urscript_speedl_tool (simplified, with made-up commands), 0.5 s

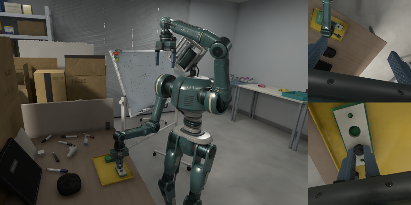R -195 771 1124, 1 100 0, -90 0 -44, 16. L 61 101 1088, 0 100 0, 66 0 -75, 110. Base. Camera 809, 1 28 96, 100 -4 0

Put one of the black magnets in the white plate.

right: speedl(in_tool([0.000, 0.001, 0.005, 0.00, 0.00, 0.00]), a=5)
right: rq_move(193)
left: speedl(in_tool([0.000, 0.000, 0.000, 0.00, 0.00, 0.00]), a=5)
left: rq_move(0)
set_base([0.000, 0.000, 0.000])
